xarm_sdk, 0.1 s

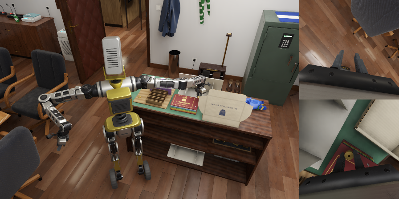R 101 -758 902, 0 0 -100, -98 -20 0, 26. L -210 485 971, 5 46 -89, 99 8 9, 33. Base. Camera -1320 79 2170, 75 -19 -63, -26 -97 -2
right.set_servo_cartesian([101.3, -757.8, 902.2, 179.9, -0.1, -78.2])
right.set_gripper_position(198)
left.set_servo_cartesian([-209.6, 484.8, 970.7, 174.0, -27.1, 97.2])
left.set_gripper_position(259)
base.move(0.0, 0.0, 0.0)

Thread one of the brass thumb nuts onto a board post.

right.set_servo_cartesian([102.1, -758.4, 899.2, 180.0, -0.3, -78.2])
right.set_gripper_position(1)
left.set_servo_cartesian([-209.7, 484.8, 970.6, 174.0, -27.1, 97.2])
base.move(-0.1, 0.0, 0.0)
